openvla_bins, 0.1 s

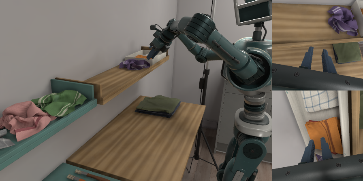R 114 -298 1586, -61 62 50, 68 73 -7, 18. L 78 -181 1208, -49 58 65, 65 -25 72, 24. Base. Camera 1509, 1 -94 -33

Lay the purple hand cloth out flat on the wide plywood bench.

128 128 128 128 128 128 41 128 126 138 131 116 128 55 128 128 128
